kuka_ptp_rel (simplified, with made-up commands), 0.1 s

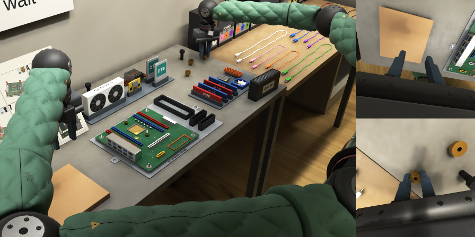R joints 92 54 -98 66 -86 83 -134, 924 -587 24, 0 1 -100, 55 83 1, 21. L joints 106 57 -99 105 -81 91 -136, 758 334 175, 0 0 -100, -6 -100 0, 42. Torso joints 618. Camera 50 830 823, 48 -67 -57, -80 -60 3

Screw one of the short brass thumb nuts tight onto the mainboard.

R: PTP_REL {A1 0.80, A2 0.14, A3 0.29, A4 0.40, A5 0.06, A6 1.07, A7 -0.24}
R: GRIP(0.0)
